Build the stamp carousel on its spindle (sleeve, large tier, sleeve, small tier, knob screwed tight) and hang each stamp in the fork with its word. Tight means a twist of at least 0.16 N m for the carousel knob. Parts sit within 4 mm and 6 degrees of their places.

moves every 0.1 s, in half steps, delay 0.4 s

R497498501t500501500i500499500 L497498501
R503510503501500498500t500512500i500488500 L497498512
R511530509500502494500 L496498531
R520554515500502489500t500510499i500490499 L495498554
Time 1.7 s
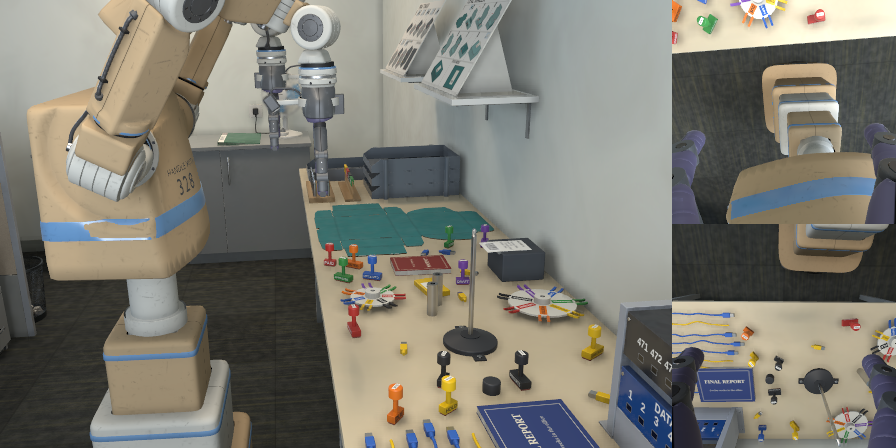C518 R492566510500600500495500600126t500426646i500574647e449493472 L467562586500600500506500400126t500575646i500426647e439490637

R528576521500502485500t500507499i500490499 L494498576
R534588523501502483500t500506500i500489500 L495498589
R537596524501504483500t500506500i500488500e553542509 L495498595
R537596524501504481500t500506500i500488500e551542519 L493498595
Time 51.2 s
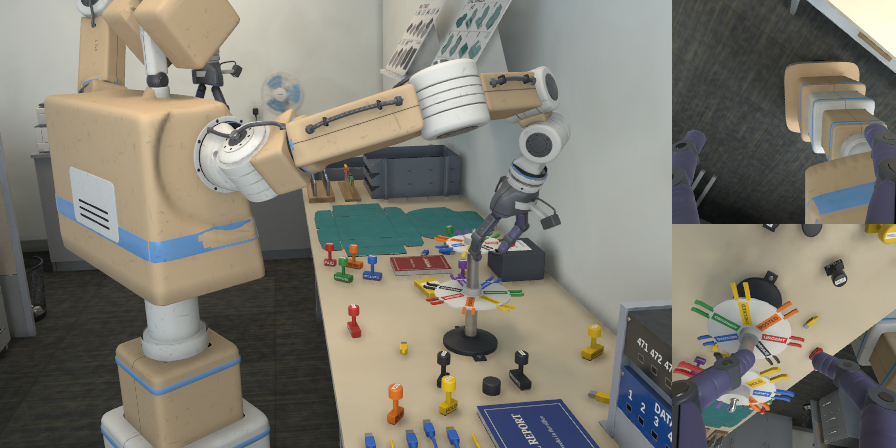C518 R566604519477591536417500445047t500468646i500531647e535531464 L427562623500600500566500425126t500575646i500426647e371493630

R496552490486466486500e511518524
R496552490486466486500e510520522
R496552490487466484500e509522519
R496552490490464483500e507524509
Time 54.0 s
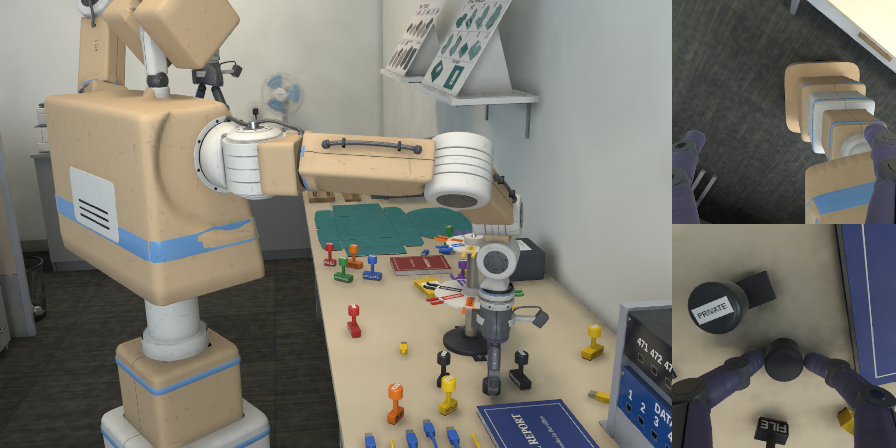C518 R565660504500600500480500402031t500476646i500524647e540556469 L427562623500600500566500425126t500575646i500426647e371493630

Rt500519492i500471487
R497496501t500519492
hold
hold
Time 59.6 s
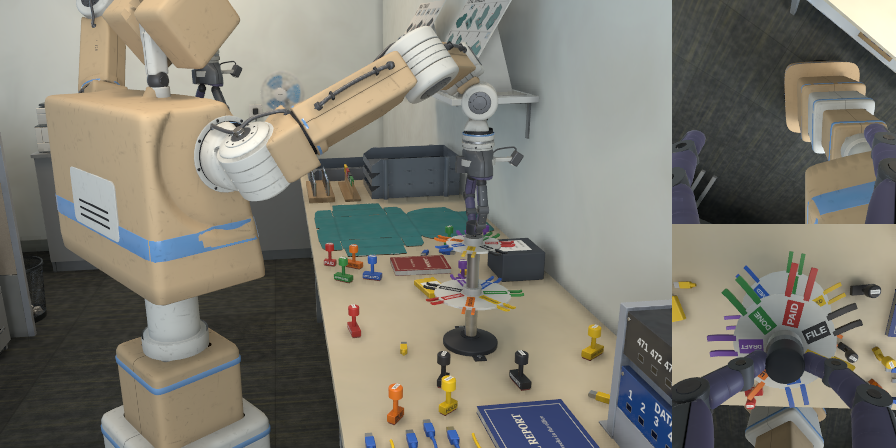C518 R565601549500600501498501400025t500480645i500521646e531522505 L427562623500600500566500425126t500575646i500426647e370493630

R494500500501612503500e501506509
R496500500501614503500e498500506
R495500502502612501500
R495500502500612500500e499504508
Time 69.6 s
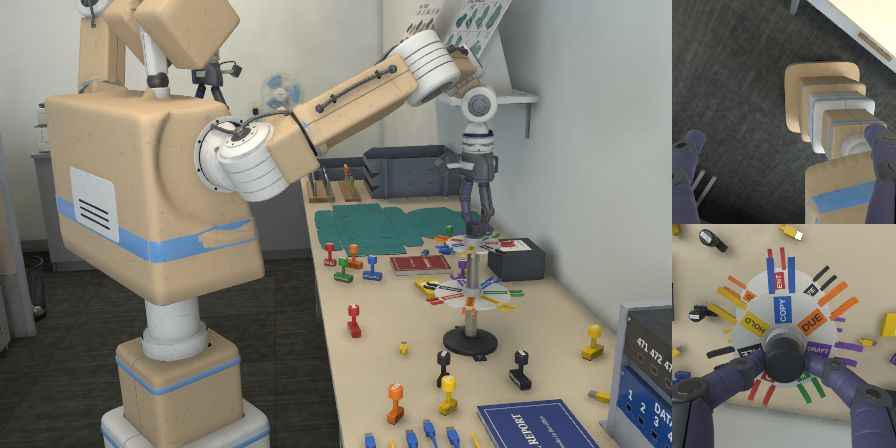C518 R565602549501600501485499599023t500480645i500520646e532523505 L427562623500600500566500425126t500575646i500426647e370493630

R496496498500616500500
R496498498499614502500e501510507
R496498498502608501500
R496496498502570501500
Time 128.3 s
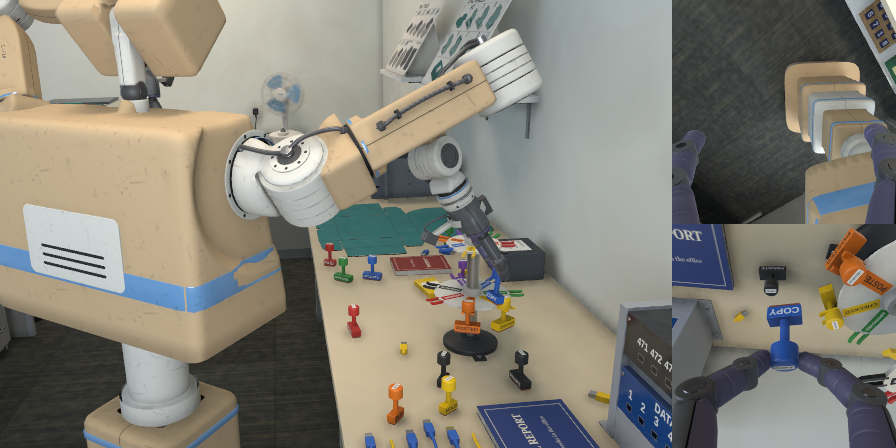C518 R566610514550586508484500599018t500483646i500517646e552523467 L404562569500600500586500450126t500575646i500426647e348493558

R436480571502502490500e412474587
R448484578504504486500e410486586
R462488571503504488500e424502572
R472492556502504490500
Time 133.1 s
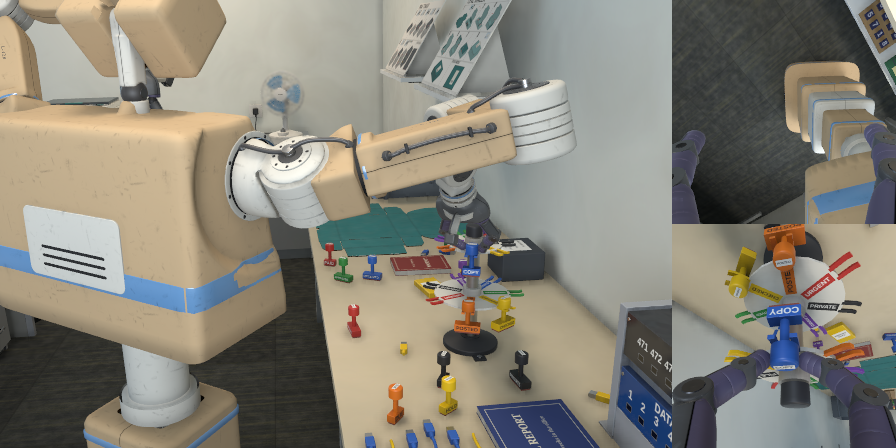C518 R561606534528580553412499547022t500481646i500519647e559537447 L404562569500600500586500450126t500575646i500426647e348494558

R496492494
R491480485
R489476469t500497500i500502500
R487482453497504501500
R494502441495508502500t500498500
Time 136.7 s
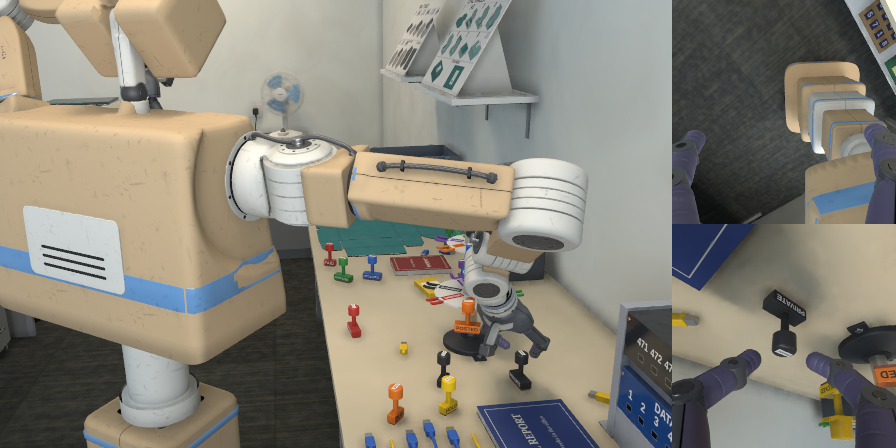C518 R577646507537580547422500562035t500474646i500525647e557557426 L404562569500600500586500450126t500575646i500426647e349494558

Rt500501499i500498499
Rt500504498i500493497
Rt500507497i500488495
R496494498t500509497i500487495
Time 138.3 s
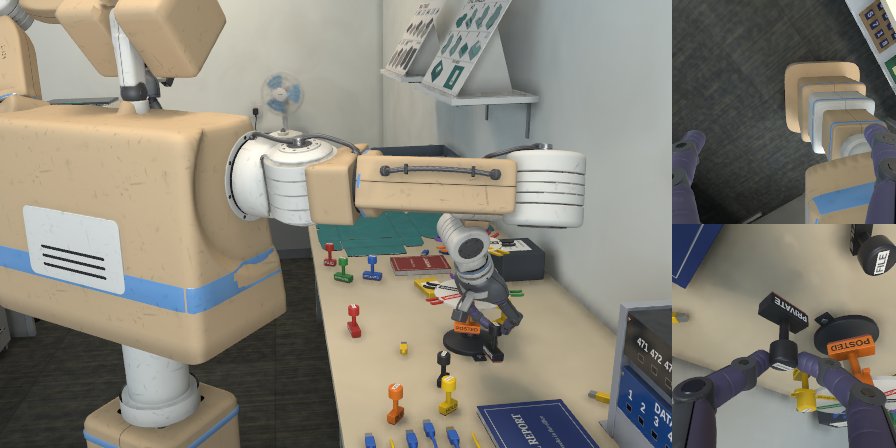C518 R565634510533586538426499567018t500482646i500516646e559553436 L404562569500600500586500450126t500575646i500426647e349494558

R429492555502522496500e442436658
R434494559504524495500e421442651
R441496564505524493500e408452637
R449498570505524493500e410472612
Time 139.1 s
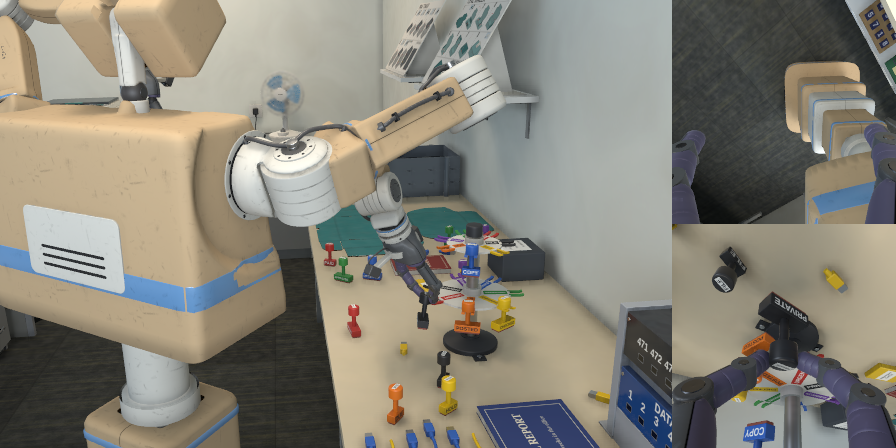C518 R539627527539589525445501584018t500482646i500516646e544531492 L404562570500600500586500450126t500575646i500426647e348493558

R512496581506524490500
R529496575506522490500
R535496562504518491500
R531496545504514491500
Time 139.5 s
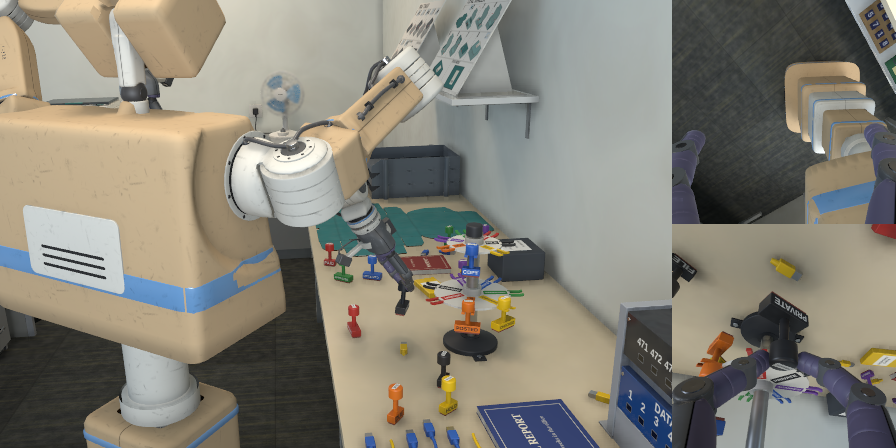C518 R530627545549585518463501593018t500482646i500516646e525530509 L404562570500600500586500450126t500575646i500426647e348494558

R519496523
hold
hold
hold
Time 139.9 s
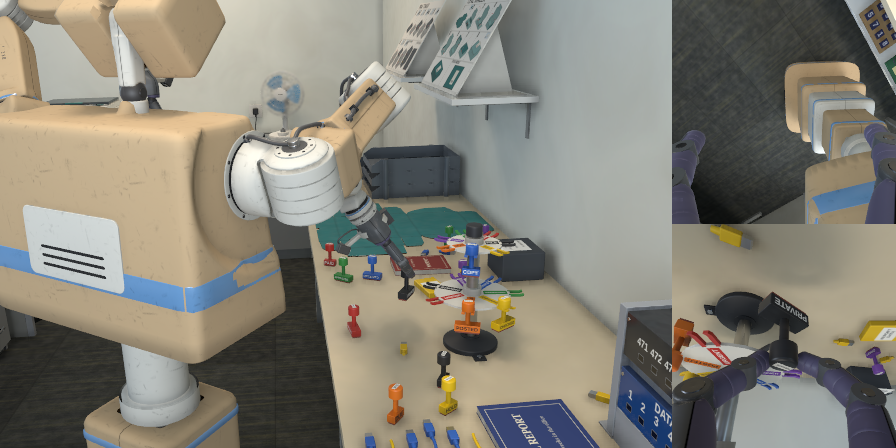C518 R534627561557581512478501598018t500482646i500516646e514537517 L404562570500600500586500450126t500575646i500426647e348494558

hold
hold
R502498494
R505500493
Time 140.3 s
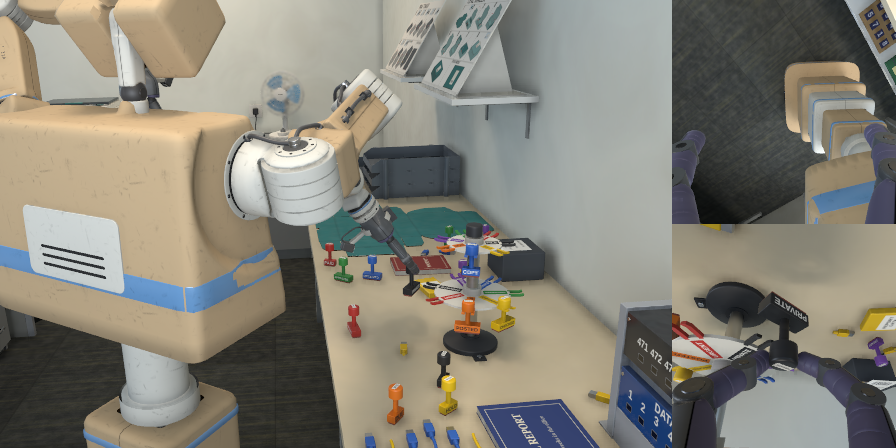C518 R536627564559580511481500598018t500482646i500516646e512539518 L404562570500600500586500450126t500575646i500426647e348494558

hold
hold
hold
R508504492498502499500
R516508487499502497500
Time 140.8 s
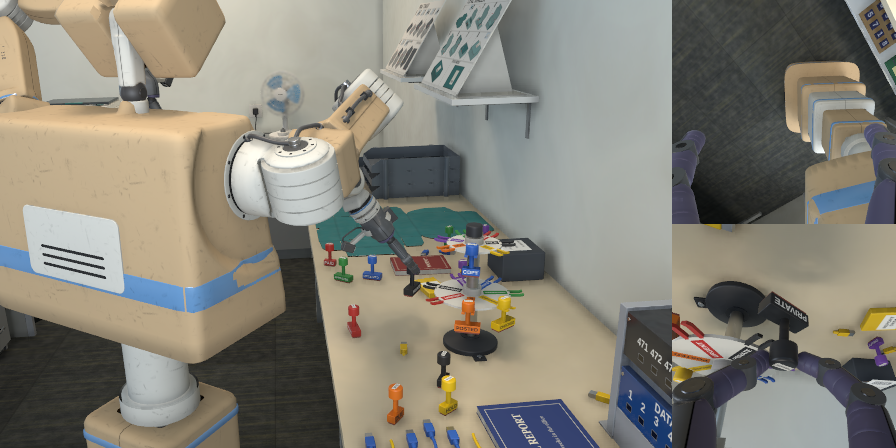C518 R536627564559580512481500598018t500482646i500516646e512539518 L404562570500600500586500450126t500575646i500426647e348494558

R525510482501502498500
R531510478
R533510477
R530510480
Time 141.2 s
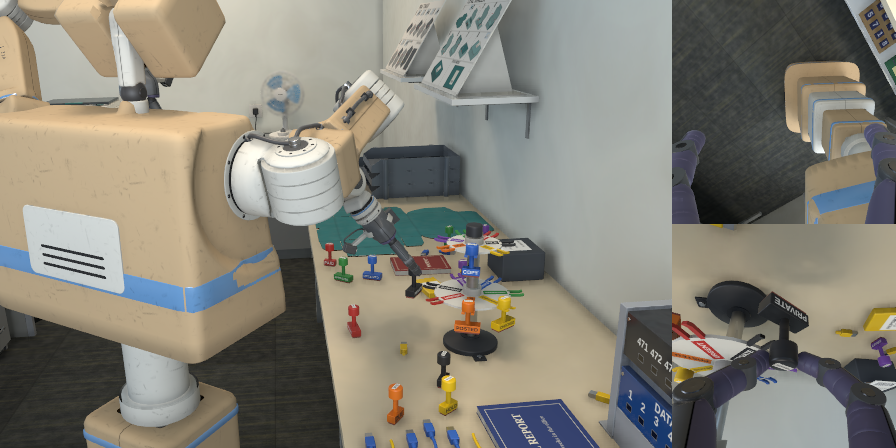C518 R538628563560579511482501598018t500482646i500516646e512539518 L404562570500600500586500450126t500575646i500426647e348494558

R521510485e507504499
R510510491t500507498i500491497e498508504
Rt500502499i500497499
R500498496t500499500i500501500
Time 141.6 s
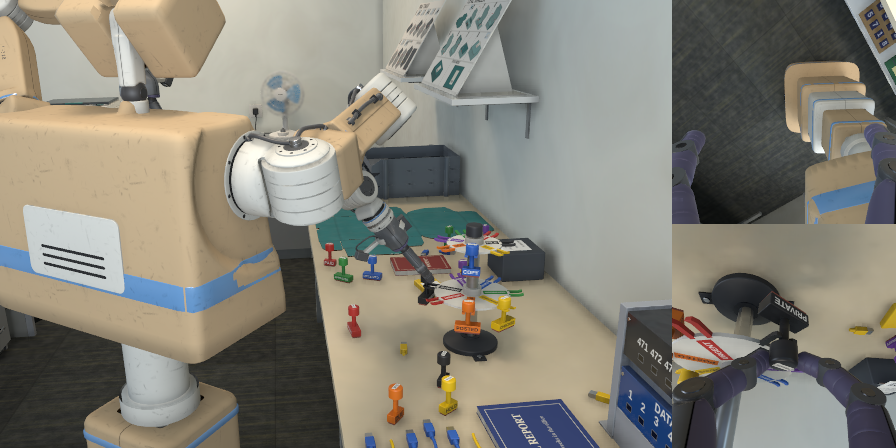C518 R544631560561579511483500598018t500482646i500516646e517540516 L404562570500600500586500450126t500575646i500426647e348494558

R501494498500500500500t500497500i500503500
R501496498t500495500i500505500
Rt500494500i500506500
Rt500497500
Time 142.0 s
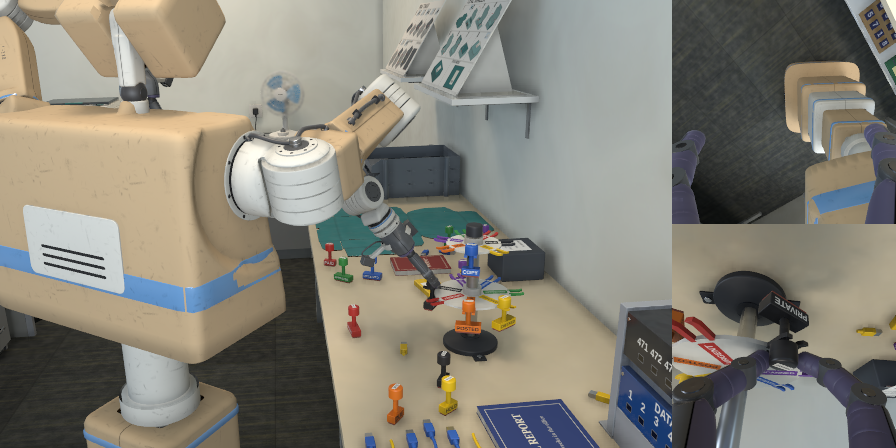C518 R546633559561579510483500598019t500482646i500517646e519541516 L404562570500600500586500450126t500575646i500426647e348494558

hold
Ri500501500
hold
R499496497
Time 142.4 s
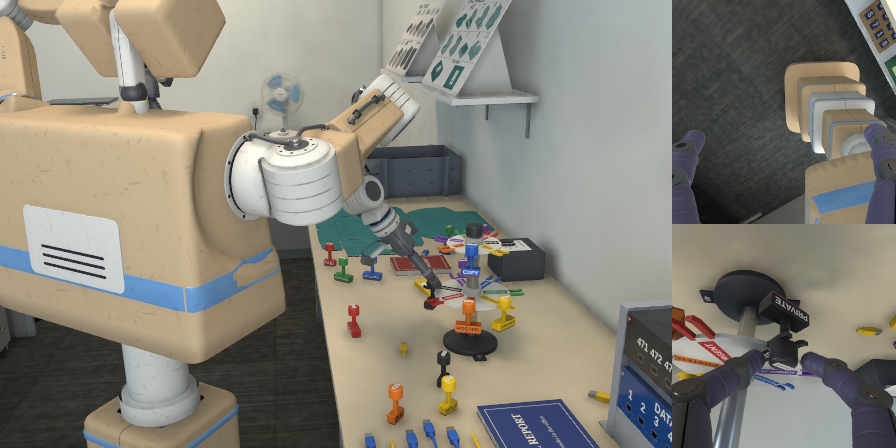C518 R546632559561579510483500598030t500475646i500522647e519541516 L404562570500600500586500450126t500575646i500426647e348494558

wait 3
R491490496
R478482495500498500500
R458480496500494504500
R441486497500488506500t500498500i500502500
R422502500498480510500
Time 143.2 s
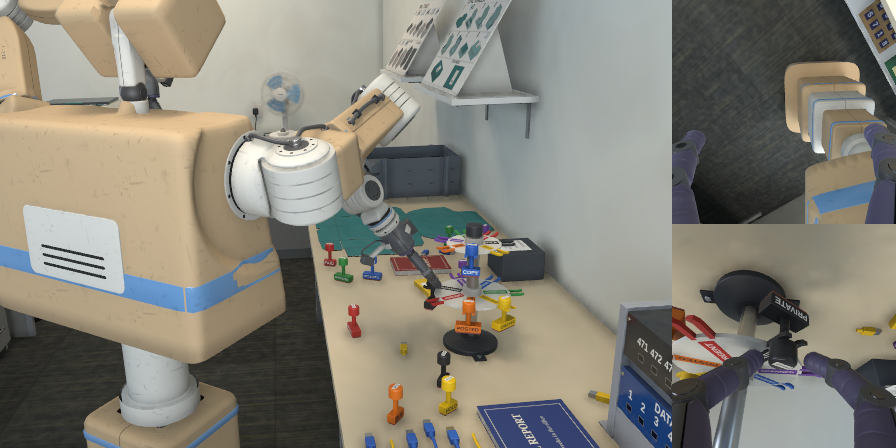C518 R546632559561579510483500598032t500475646i500524647e519540516 L404562570500600500586500450126t500575646i500426647e348494558

R410516503496472514500t500498500i500502500
R405524504496470516500e481504509
R404526505494470515500e476506511
R404526505494470515500e476508511
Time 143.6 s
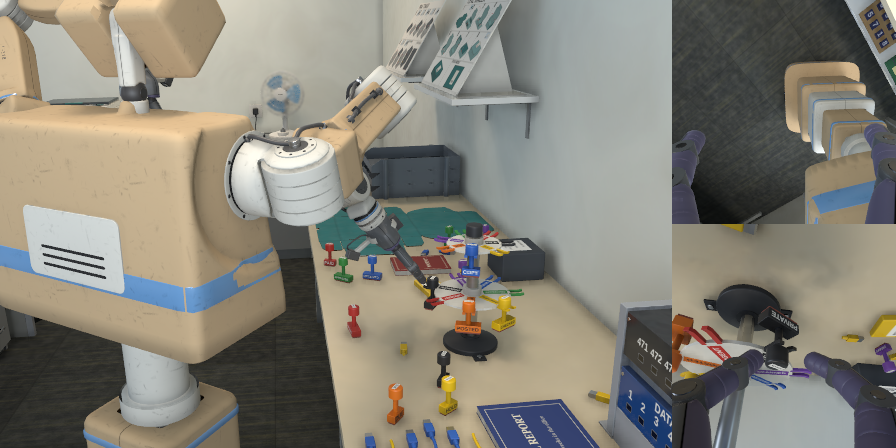C518 R538629558558580513478500598033t500475646i500524647e517537516 L404562570500600500586500450126t500575646i500426647e348494558

R412524504494472515500
R429520503495476513500
R447514502496482509500
R472506499
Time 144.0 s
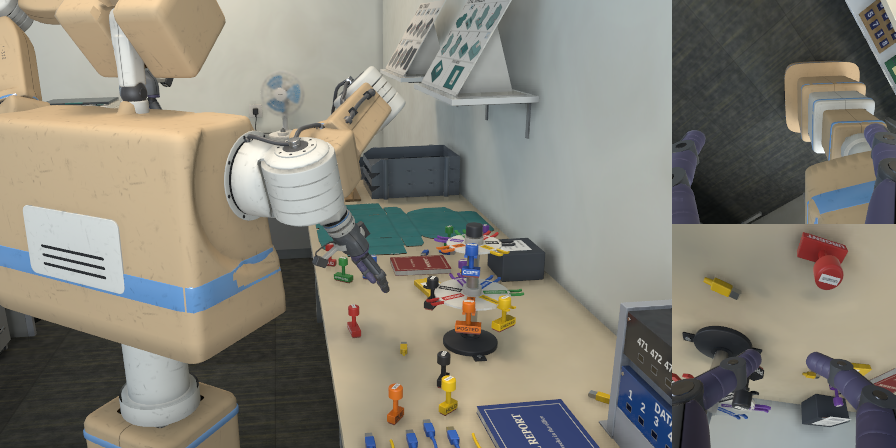C518 R516635560545587521456501590037t500473646i500526647e513538518 L404562570500600500586500450126t500575646i500426647e348494558

R490500498
hold
hold
hold
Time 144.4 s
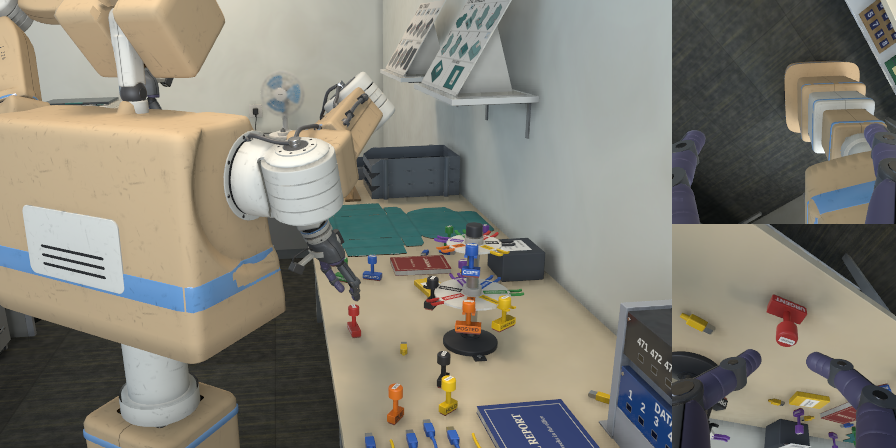C518 R502639561535590524443500582037t500473646i500526647e509540519 L404562570500600500586500450126t500575646i500426647e348494558

R504506500500498500500
R510518502500496500500
R515530506500496500500e517538501
R518536508500496500500t500505500i500495500
R518536508
R513526505t500505500i500495500e509530499
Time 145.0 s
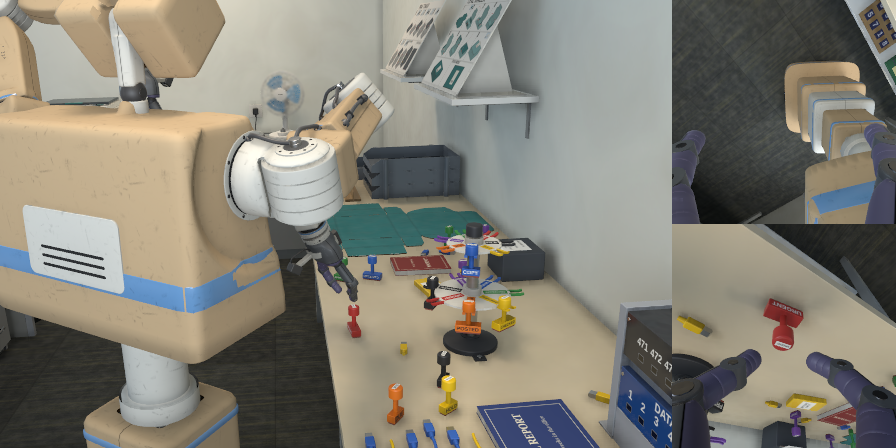C518 R502640561535591525442500582037t500473646i500526647e509541520 L404562570500600500586500450126t500575646i500426647e348494558

R506514502t500505500i500495500e507524499
Rt500505500i500495500e502510501
Rt500505500i500495500
Rt500500501i500495500
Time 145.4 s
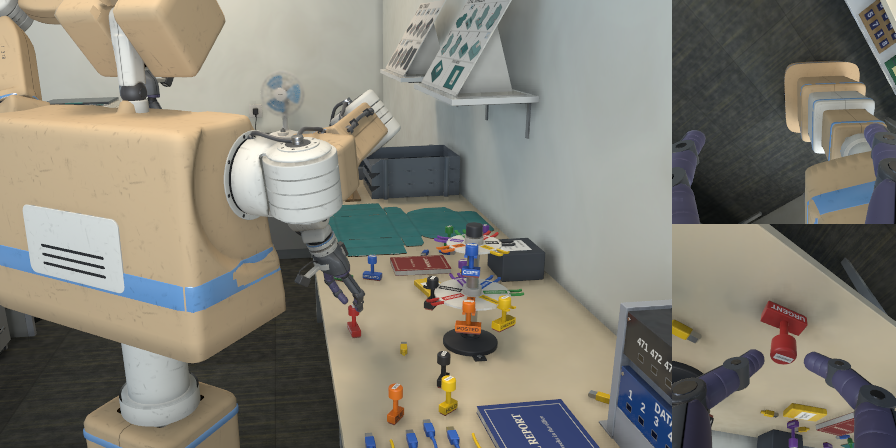C518 R504646563534591525440500580032t500476646i500524647e511548520 L404562570500600500586500450126t500575646i500426647e348493558

Rt500502499i500495498
Rt500506497i500491496
R502494496t500510496i500488495
R498482495
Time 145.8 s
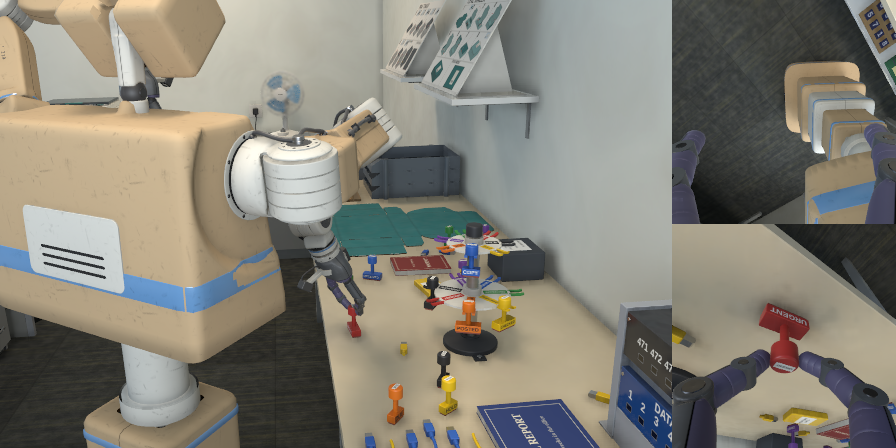C518 R505649564534591525440500580021t500482646i500519647e512550520 L404562570500600500586500450126t500575646i500426647e348494558

R498468490i500488496
R508456482500498500500
R524448469500494500500
R545450454500490500500
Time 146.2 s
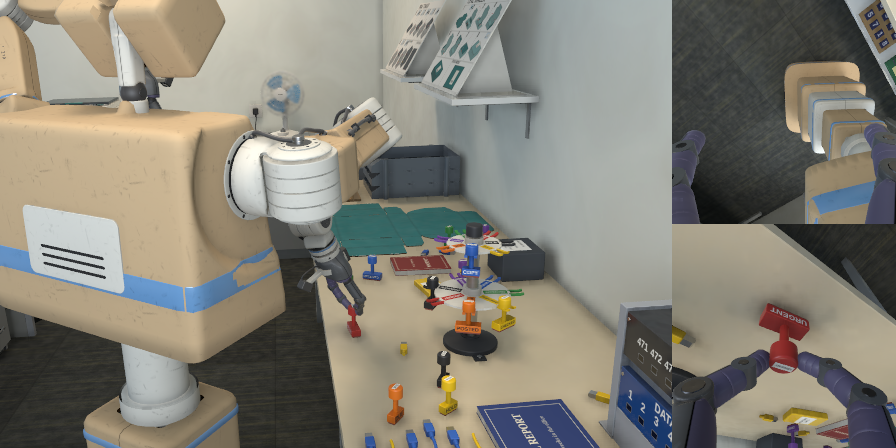C518 R505649564534591525440500580019t500482646i500517646e512550520 L404562570500600500586500450126t500575646i500426647e348494558

R564456440500488500500
R576460432500488500500
R579462431498486499500e584460423
R576464432498486499500e577464415
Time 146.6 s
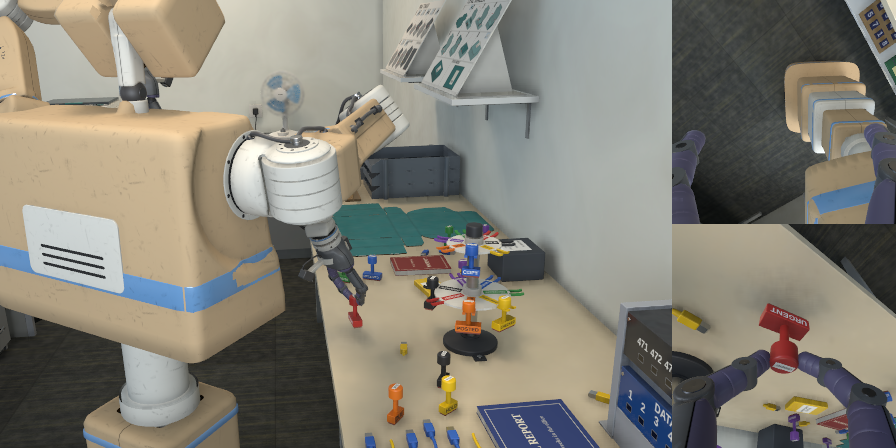C518 R507641560533591526439500579018t500482646i500517646e516544517 L404562570500600500586500450126t500575646i500426647e348494558

R572464437500488500500e576480406
R560470445500490500500e570500410
R543478459498492499500
R525488478
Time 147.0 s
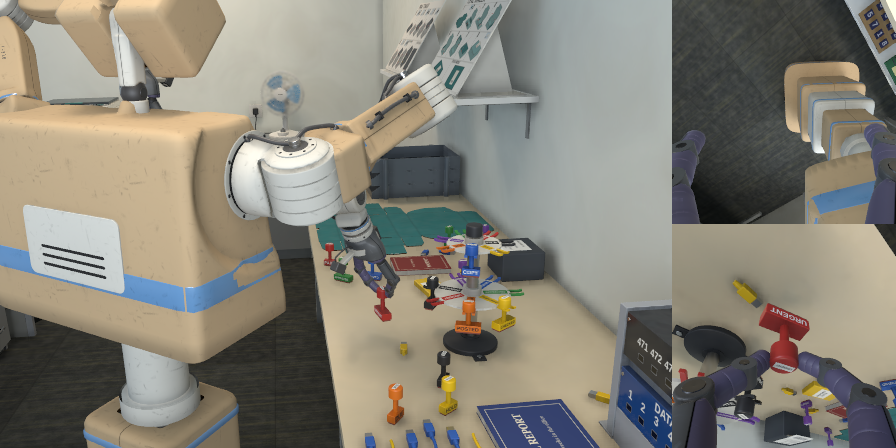C518 R522633548531591529431500573018t500482646i500517646e534535504 L404562570500600500586500450126t500575646i500426647e348494558

hold
hold
hold
hold
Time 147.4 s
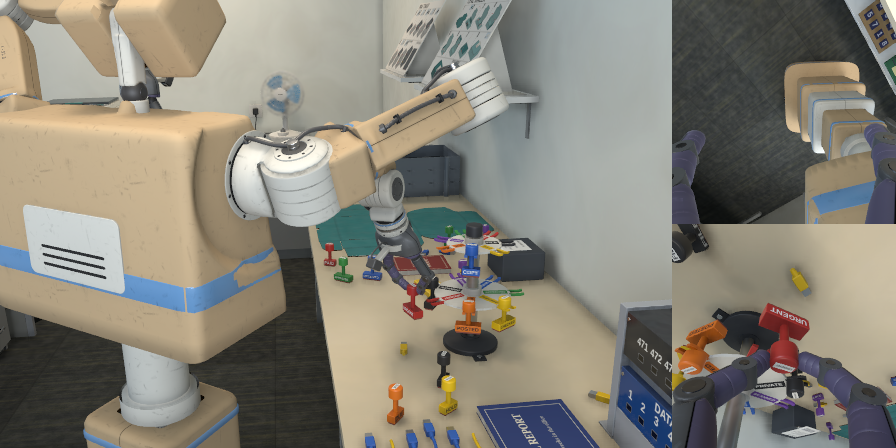C518 R535627537528591532426500567018t500482646i500517646e548533487 L404562569500600500586500450126t500575646i500426647e348493558

hold
R504502500
R512506503502500501500
R519510506
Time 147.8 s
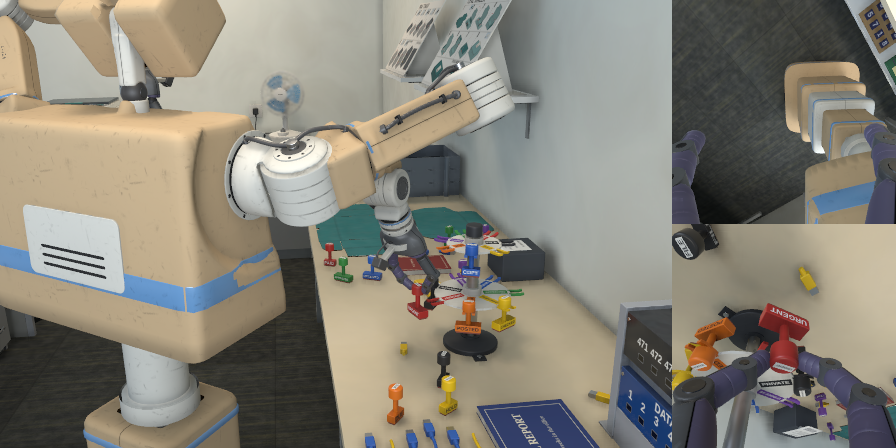C518 R536627536528591531425500567018t500482646i500517646e549533485 L404562570500600500586500450126t500575646i500426647e348493558

R523510507
R527508509
R528504510502500501500
R527506509
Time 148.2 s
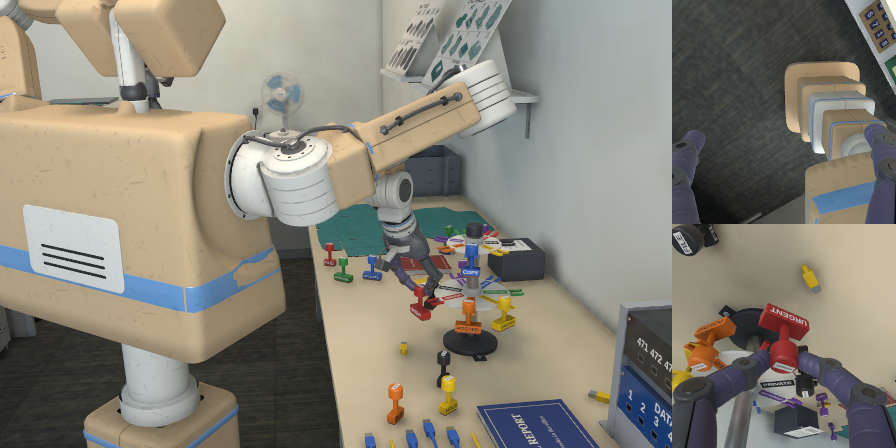C518 R538628537528591532426500567018t500482646i500517646e549534485 L404562570500600500586500450126t500575646i500426647e348493558

R521510507
R511510505
R504506502t500507498i500491497
Rt500502499i500497499e503510499
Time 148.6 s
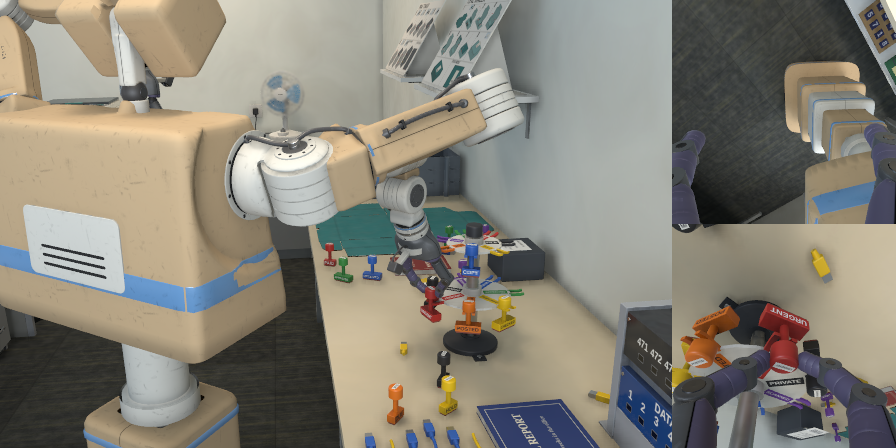C518 R543630539527591532426499567018t500482646i500517646e552536482 L404562570500600500586500450126t500575646i500426647e348493558

Rt500499500i500501500
Rt500497500i500503500
Rt500495500i500505500
Rt500494500i500505500
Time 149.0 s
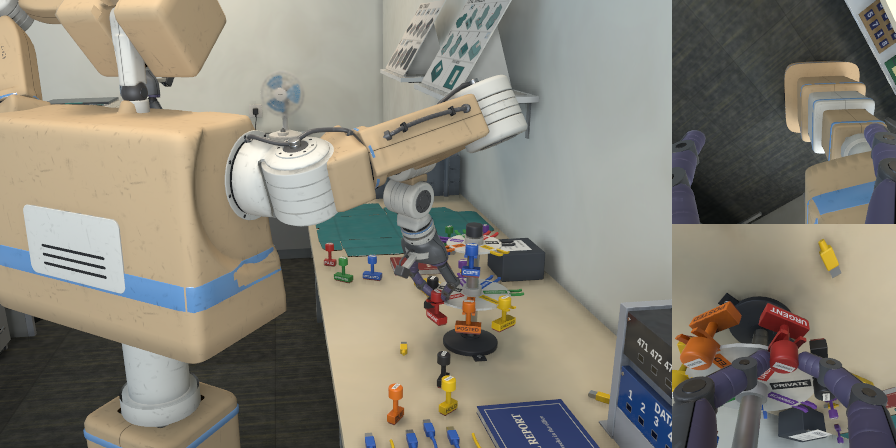C518 R546633540527591532425499567018t500482646i500517646e553539481 L404562570500600500586500450126t500575646i500426647e348493558

Rt500496500
hold
hold
R498496499
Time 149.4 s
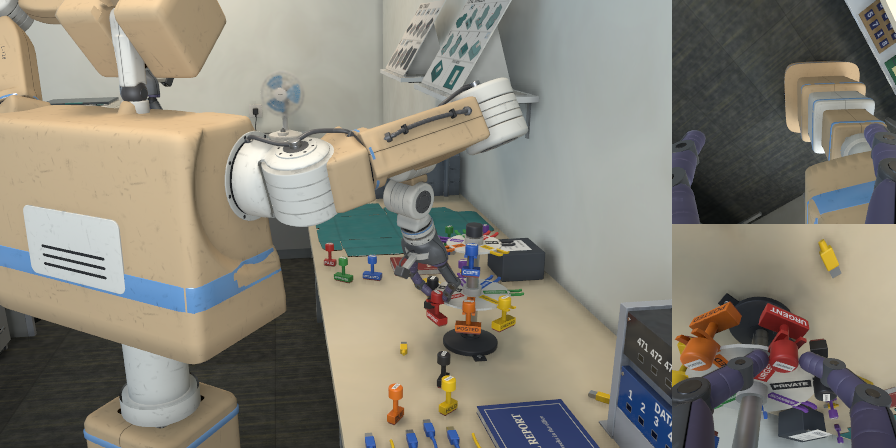C518 R546633540527591532425499567027t500478646i500521647e553539481 L404562569500600500586500450126t500575646i500426647e348494558

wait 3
R492488492
R484478487
R471470481
R458470480t500498500i500503500
R442476482
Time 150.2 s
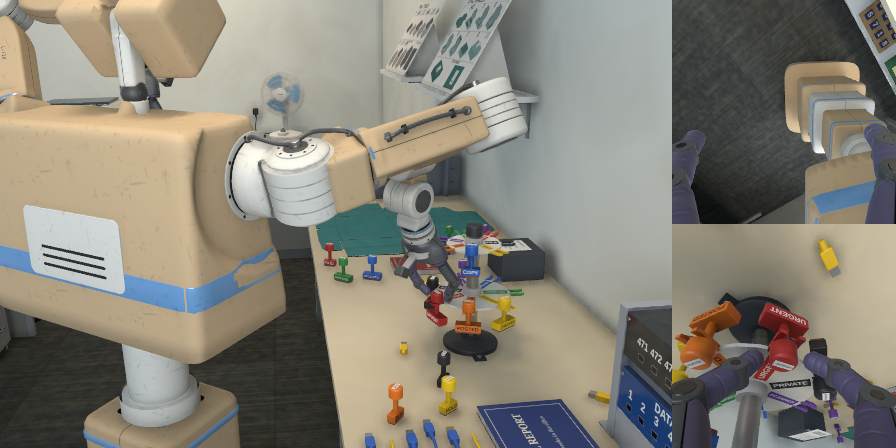C518 R546632540527591532426499567032t500475646i500524647e553539481 L404562570500600500586500450126t500575646i500426647e348494558

R432484487i500502500
R437492491
R450498494
R471500497
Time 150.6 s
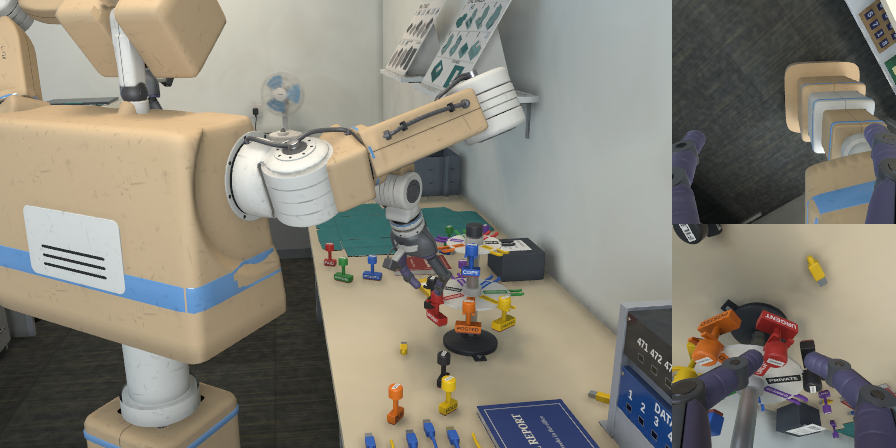C518 R539627537527590533426499567034t500474646i500525647e552536481 L404562569500600500586500450126t500575646i500426647e348494558

hold
hold
hold
B501501500
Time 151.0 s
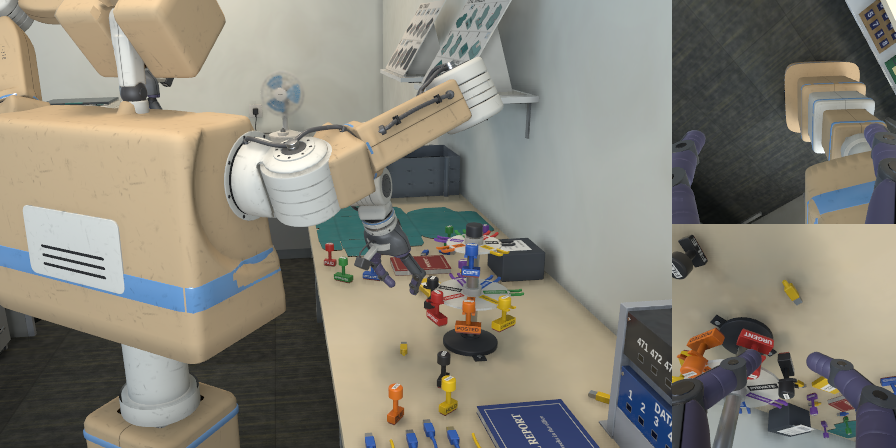C518 R527626535528590532426499567037t500473646i500526647e546533490 L404562570500600500586500450126t500575646i500426647e348494558

B503503499
B507507497
B511511496
B515515495
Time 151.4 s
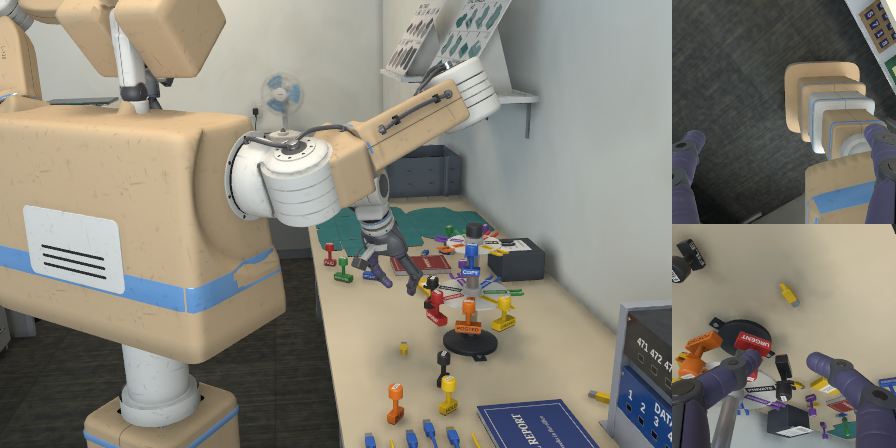C518 R527626535528591532426499567037t500473646i500526647e545533491 L404562570500600500586500450126t500575646i500426647e348494558

B519519494
B523523493
B527526491
B530530490
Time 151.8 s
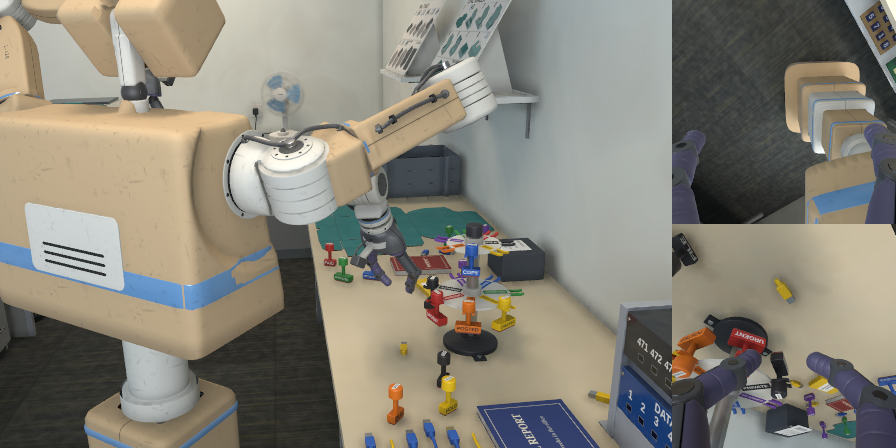C518 R526626539528591532426499567037t500473646i500526647e544533494 L404562574500600500586500449126t500575646i500426647e348494562

R498496499 B533533489
B536536488
B539538487
B542541486
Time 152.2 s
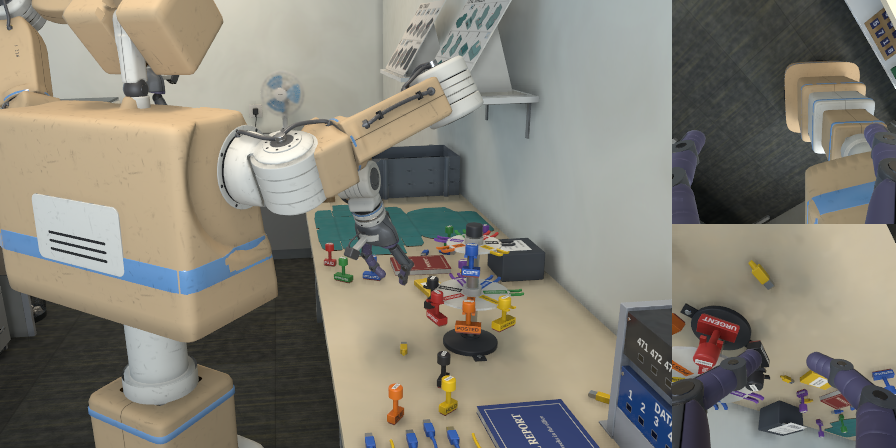C518 R525626548528591532427499569037t500473646i500526647e542533504 L402562586500600500585500447126t500575646i500426647e347494576

B545543485
B546545485
B548547485
B549548484
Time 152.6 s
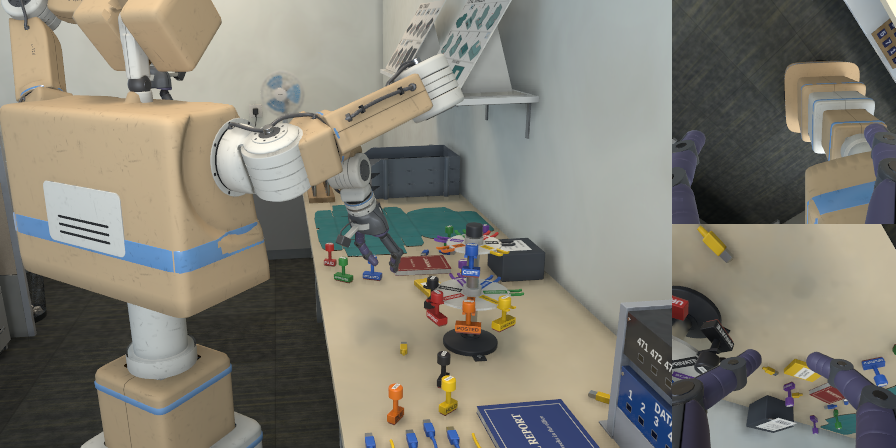C518 R522626565529591531430499571037t500473646i500526647e537533519 L401562607500600500583500444126t500575646i500426647e345494599

B550549483
B552551483
B553552483
B554552482
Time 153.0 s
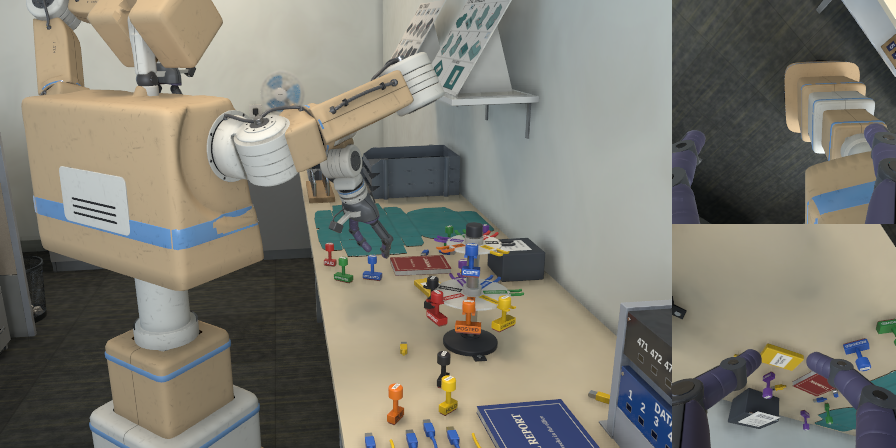C518 R519626590531591529433499575037t500473646i500526647e532533541 L400562638500600500580500440126t500575646i500426647e344494628

B553551482
B553551483
B551550483
B550549483
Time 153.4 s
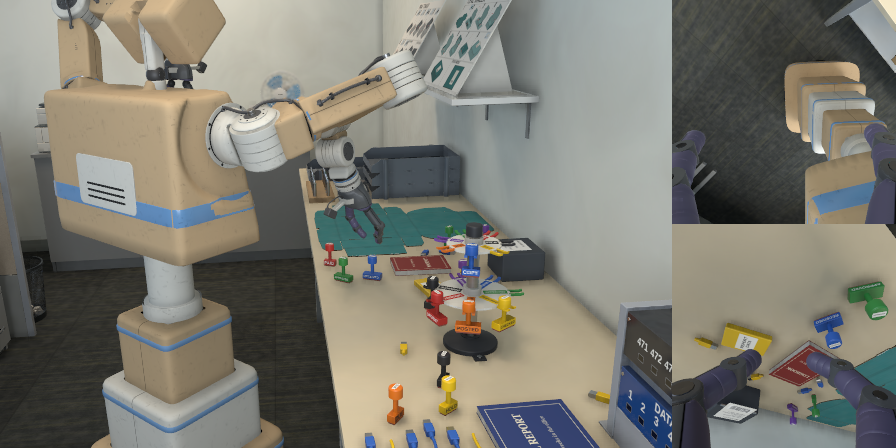C518 R517626614532591527437499578037t500473646i500526647e528533565 L401562668500600500577500436126t500575646i500426647e344494661

B550550483
B549548484
B547545485
B544543486
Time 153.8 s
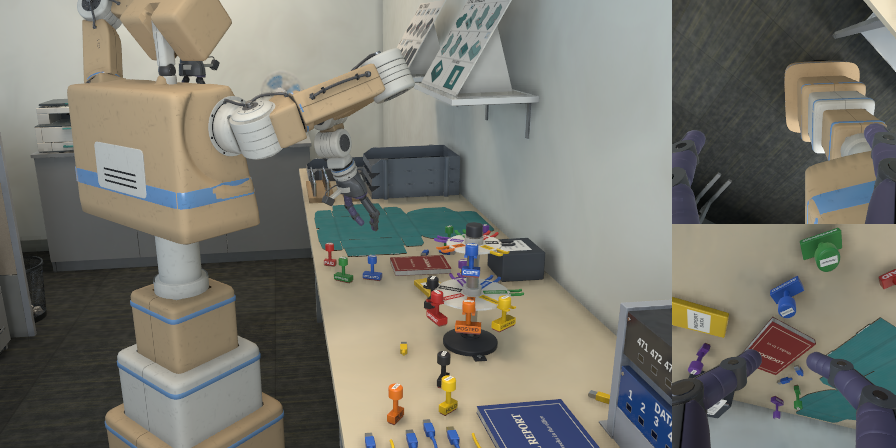C518 R516626636534591526441499581037t500473646i500526647e525533589 L403562695500600500574500433126t500575646i500426647e346494695

B541541487
B540540487
B538537487
B535534488
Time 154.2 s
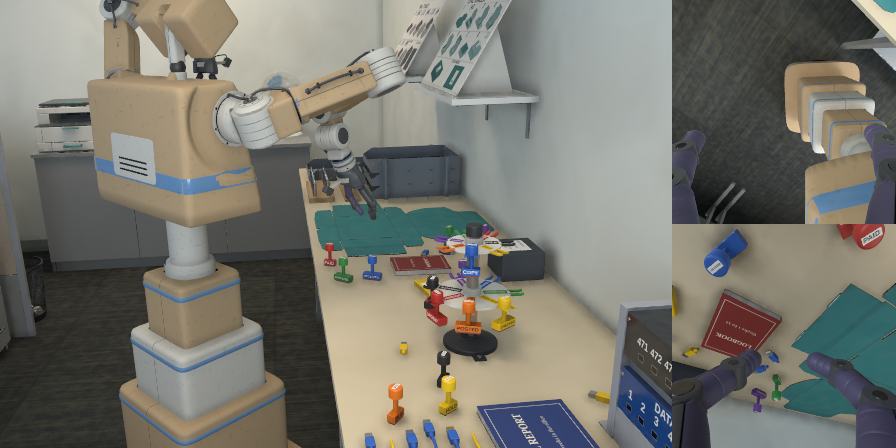C518 R517626662535591524445499584037t500473646i500526647e524533612 L407562727500600500571500429126t500575646i500426647e350494726

B531531490
B528527491
B524523492
B520520493
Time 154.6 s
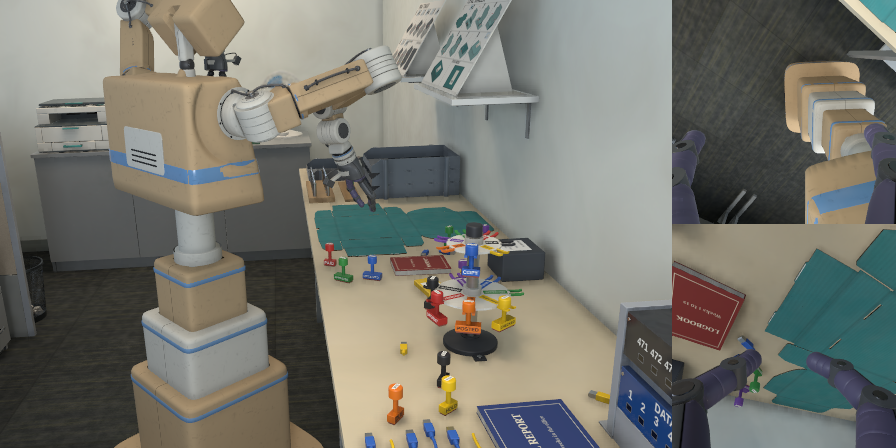C518 R518626681536591523448499586037t500473646i500526647e523533631 L410562750500600500568500427126t500575646i500426647e353494752

B516517494
B512512496
B509508498
B505505499
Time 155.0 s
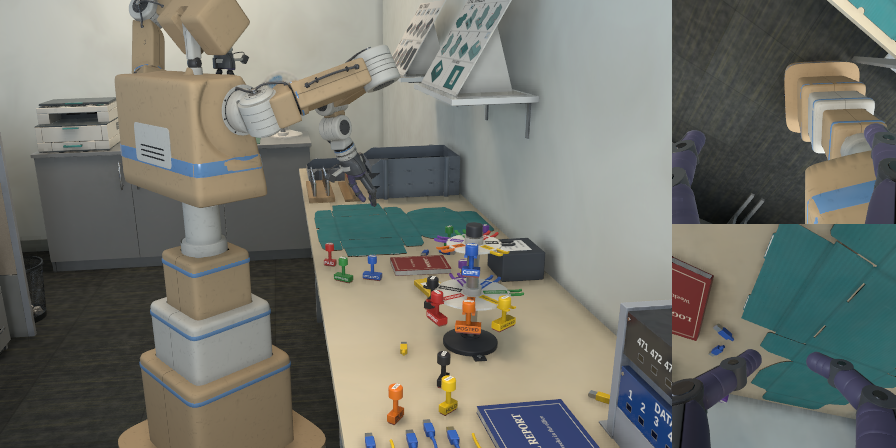C518 R520626693536591522450499587037t500473646i500526647e523532644 L414562765500600500566500425126t500575646i500426647e357494769

hold
hold
hold
hold
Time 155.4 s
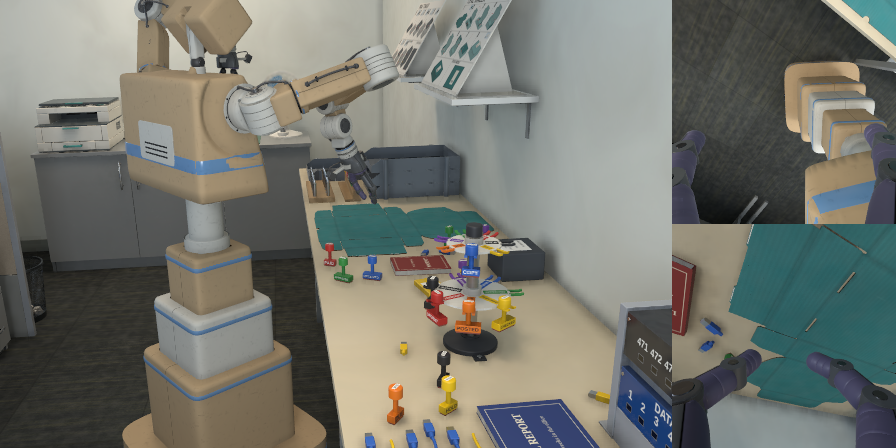C518 R520626699537591521451499587037t500473646i500526647e523532651 L415562772500600500565500424126t500575646i500426647e359494778

hold
hold
hold
R519502497500506500500
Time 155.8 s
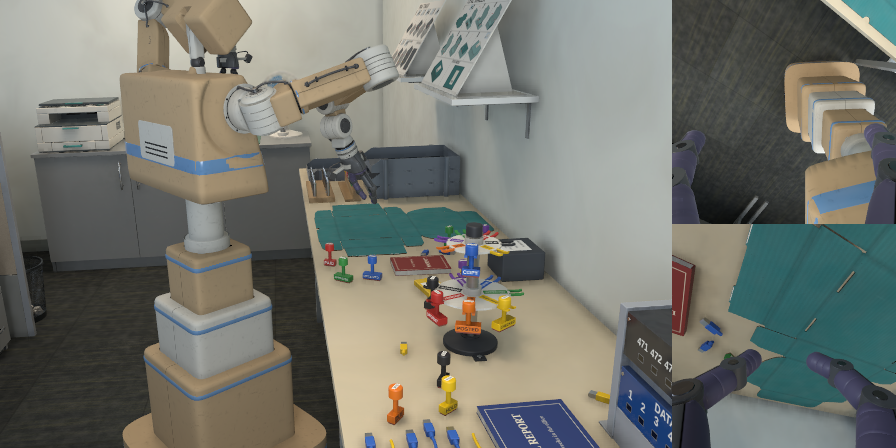C518 R520626699537591522451499587037t500473646i500526647e523533651 L415562771500600500565500424126t500575646i500426647e359494779

R543508496500512500500
R571516495500520500500
R588520496500524500500
R598522493500526500500
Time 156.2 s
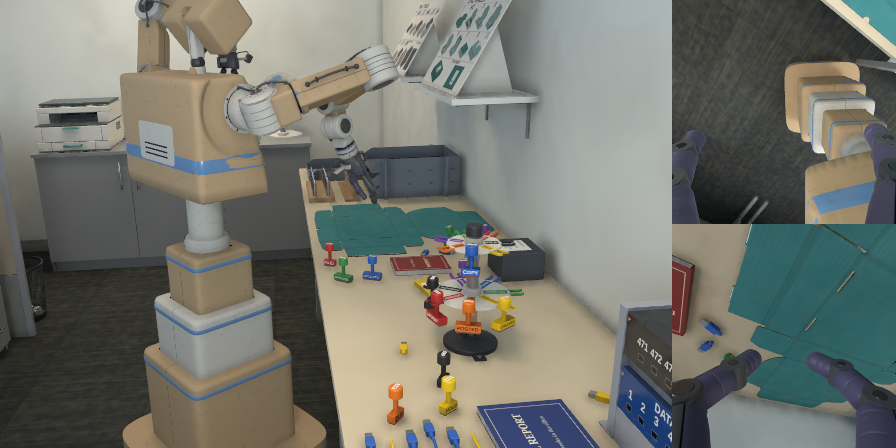C518 R521626699537591521452499588037t500473646i500526647e523533651 L415562772500600500565500424126t500575646i500426647e359494779

R600522494501528498500
R604522494499528497500e503522508
R604522494499528497500
R599520496501528498500
